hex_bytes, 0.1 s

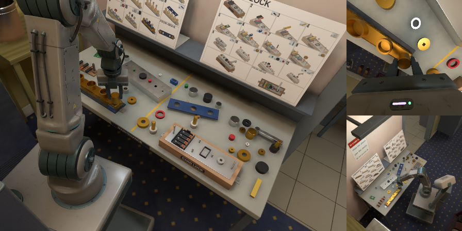R -166 679 687, 0 100 0, 99 0 12, 35. Base. Camera 745, 8 75 66, 99 -11 0

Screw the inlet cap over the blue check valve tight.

80080080080080080090C800800800
